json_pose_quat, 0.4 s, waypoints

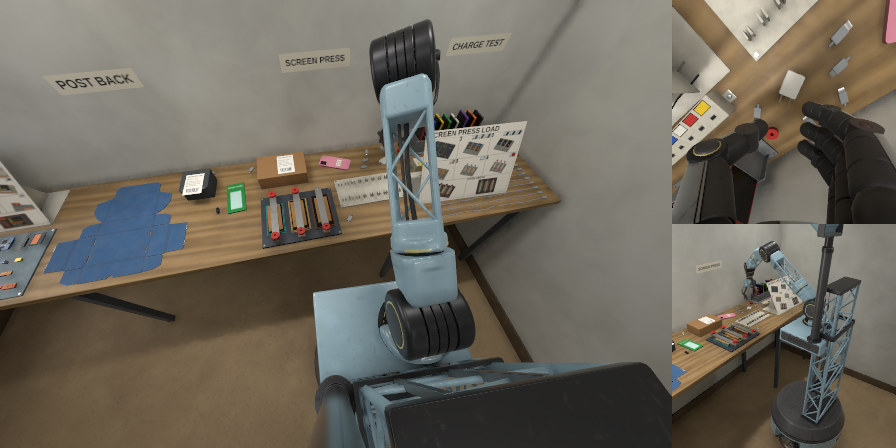R 854 -202 112, 5 -5 -100, 62 78 -1, 43, tips 0 -34 176, 30 32 178, 0 32 178, -30 32 178. Base. Camera 8 194 806, 52 -7 -85, -14 -99 0
{"arm": {"position": [0.854, -0.202, 0.112], "rotation": [0.034, 0.329, 0.943, -0.016], "gripper": 0.043, "thumb": [0.000, -0.034, 0.176], "index": [0.030, 0.032, 0.178], "middle": [0.000, 0.032, 0.178], "ring": [-0.030, 0.032, 0.178]}, "base": [0.000, 0.000, 0.000]}

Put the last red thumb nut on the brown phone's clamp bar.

{"arm": {"position": [0.901, -0.264, 0.084], "rotation": [0.049, 0.384, 0.922, -0.022], "thumb": [0.000, -0.033, 0.176], "middle": [0.000, 0.031, 0.178]}, "base": [0.000, 0.000, 0.001]}
